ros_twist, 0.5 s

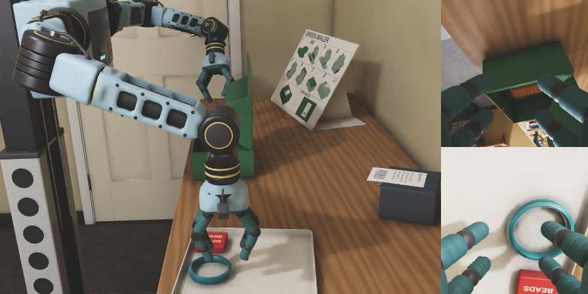R 431 -545 56, 0 0 -100, -100 -2 0, 45, tips 19 -30 131, 19 31 131, -19 31 131, -19 -31 131. L 397 202 141, 1 -57 -82, 97 -20 15, 40, tips 19 28 131, 19 -28 131, -19 -28 131, -19 28 131. Base. Camera 460 -1335 534, -4 94 -34, 100 2 -5

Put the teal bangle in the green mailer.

right_twist: {linear: {x: -0.002, y: 0.001, z: -0.034}, angular: {x: 0.00, y: 0.00, z: 0.00}}
right_gripper: {position: 0.027}
right_thumb: {thumb_x: 0.000, thumb_y: 0.004, thumb_z: 0.000}
right_index: {index_x: 0.000, index_y: -0.006, index_z: 0.000}
right_middle: {middle_x: 0.000, middle_y: -0.006, middle_z: 0.000}
right_ring: {ring_x: 0.000, ring_y: 0.006, ring_z: 0.000}
left_twist: {linear: {x: 0.000, y: 0.000, z: 0.000}, angular: {x: 0.00, y: 0.00, z: 0.00}}
left_gripper: {position: 0.040}
left_thumb: {thumb_x: 0.000, thumb_y: 0.000, thumb_z: 0.000}
left_index: {index_x: 0.000, index_y: 0.000, index_z: 0.000}
left_middle: {middle_x: 0.000, middle_y: 0.000, middle_z: 0.000}
left_ring: {ring_x: 0.000, ring_y: 0.000, ring_z: 0.000}
cmd_vel: {linear: {x: 0.000, y: 0.000}, angular: {z: 0.000}}
